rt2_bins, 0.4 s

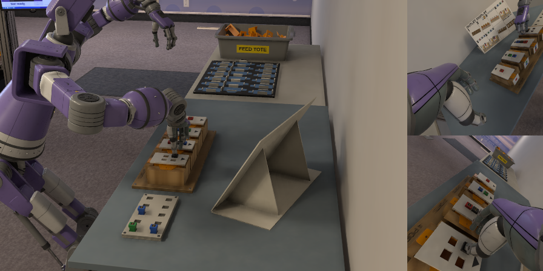R 461 -185 100, 0 -1 -100, 24 97 -1, 27, tips 16 26 124, 24 68 125, 6 68 125, -10 41 66. L 424 358 317, 0 0 -100, -77 64 0, 48, tips 15 -15 125, 24 -78 125, 6 -79 125, -10 -40 67. Base. Camera 441 -1828 843, 6 92 -39, 100 -7 0

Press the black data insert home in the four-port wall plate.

0 125 116 147 128 128 128 184 128 128 128 128 128 128 128 128 128 128 128 128 128 128 128 128 128 128 126 128 128 128 128 128 128 128 128 128 128 128 128 128 128 128
